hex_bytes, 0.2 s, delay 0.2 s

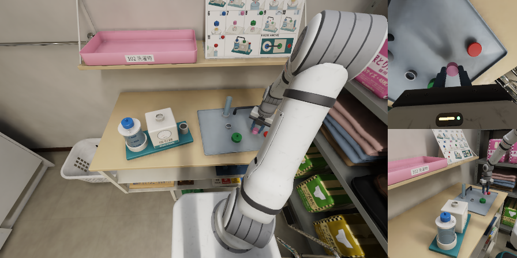R 328 613 488, 0 100 1, 80 0 -59, 30. Camera 1443, 0 78 62, 100 0 0

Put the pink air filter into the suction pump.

6F261E74180F7FA63AFEC
